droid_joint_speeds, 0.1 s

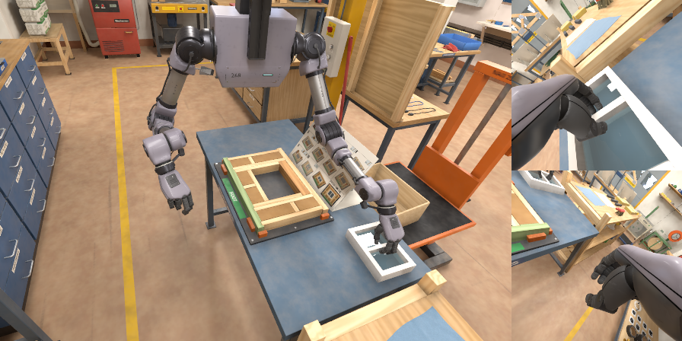R joints -11 24 127 35 -77 -14, 400 -291 161, 0 0 -100, 87 50 0, 29, tips 15 25 124, 22 69 126, 5 68 125, -11 40 66, -27 38 60. L joints 22 16 61 16 -47 -2, 590 421 32, 0 0 -100, -99 -11 0, 23, tips 15 -28 124, 22 -66 125, 5 -66 125, -11 -40 66, -27 -38 60. Torso joints 615. Base. Camera 1098 -242 894, -74 21 -64, 21 97 8

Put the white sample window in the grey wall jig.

[0.00, 0.00, 0.00, 0.00, 0.00, 0.00, 0.70, 0.000, 0.000, 0.000, 0.000, 0.000, 0.000, 0.000, 0.000, 0.000, 0.000, 0.000, 0.000, 0.000, 0.000, 0.000, 0.00, 0.00, 0.00, 0.00, 0.00, 0.00, 0.82, 0.000, -0.026, 0.000, 0.001, 0.020, 0.000, 0.000, 0.020, 0.000, 0.000, 0.000, 0.000, 0.000, 0.000, 0.000, 0.000, 0.000, 0.000, 0.00]
